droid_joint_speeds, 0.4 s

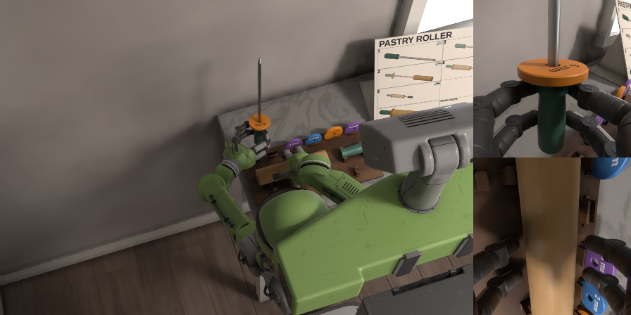R joints -35 -5 18 83 3 -81 61, 512 11 45, 54 0 -84, 84 1 54, 63, tips 18 -39 146, 18 40 146, -18 40 146, -18 -40 146. L joints 12 -10 48 31 111 -69 4, 614 87 134, 65 -74 -15, -74 -67 8, 22, tips 18 19 145, 18 -19 146, -18 -19 146, -18 19 146. Torso joints 826. Base. Camera -333 400 1710, 48 -12 -87, -30 -95 -3

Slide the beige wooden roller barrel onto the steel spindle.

[-0.03, 0.07, -0.02, -0.08, -0.07, -0.04, 0.10, 0.48, 0.002, -0.005, 0.002, 0.000, 0.000, 0.000, 0.000, 0.000, 0.000, 0.000, 0.000, 0.000, 0.00, 0.02, -0.01, -0.01, 0.00, 0.00, 0.00, 0.94, 0.000, 0.000, 0.000, 0.000, 0.000, 0.003, 0.000, -0.003, 0.003, 0.000, 0.000, 0.000, 0.000, 0.000, 0.000, 0.000]
